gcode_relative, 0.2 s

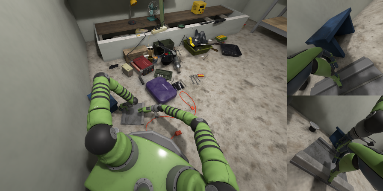R 503 256 63, 7 37 -93, -37 87 32, 45, tips 15 11 146, 23 71 143, 6 71 144. L 445 450 58, -2 5 -100, 39 -92 -5, 44, tips 15 -12 146, 23 -70 144, 6 -71 144. Camera 38 32 1128, 52 24 -82, 42 -91 0

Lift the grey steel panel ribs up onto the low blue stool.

T1 G91 G1 X0.0 Y0.0 Z0.0 A0.0 B0.0 C0.0 S45.5
T2 G91 G1 X0.0 Y-0.3 Z-0.5 A0.0 B0.0 C0.0 S44.4
